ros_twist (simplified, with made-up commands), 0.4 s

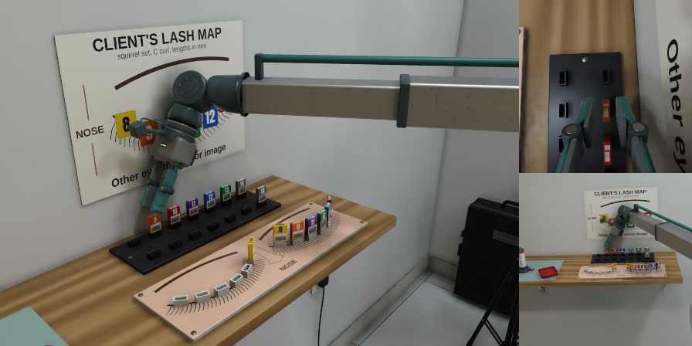R 925 588 73, 0 52 -85, 100 0 0, 22. Camera 215 1049 461, 63 -68 -37, -73 -68 -1

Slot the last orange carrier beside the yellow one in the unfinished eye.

twist: {linear: {x: 0.000, y: -0.001, z: -0.069}, angular: {x: 0.00, y: 0.00, z: 0.00}}
gripper: {position: 0.022}
